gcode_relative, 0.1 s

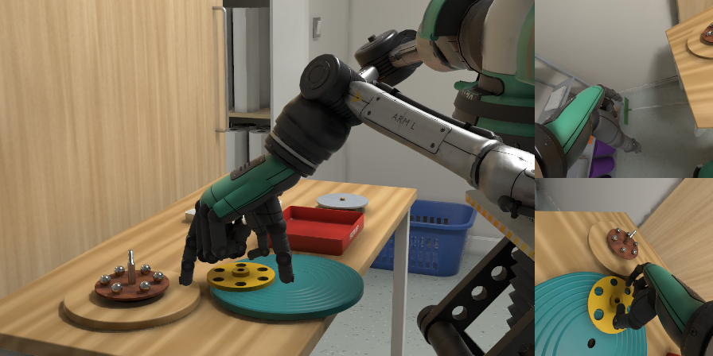R 420 -239 850, -1 0 -100, 100 -2 -1, 23, tips 16 20 107, 16 73 108, 6 44 64, -10 42 57, -22 41 52. L 421 200 1002, 0 0 -100, -100 0 0, 64, tips 15 7 124, 15 -100 125, 6 -44 74, -10 -40 66, -21 -39 60. Base. Camera 423 933 1292, -5 -97 -25, -100 5 -1

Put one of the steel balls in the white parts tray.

T1 G91 G1 X6.8 Y1.6 Z8.3 A0.0 B0.0 C0.0 S20.9
T1 M100 (ring) 0.0 0.6 2.5
T1 M100 (little) -1.1 -0.3 2.5
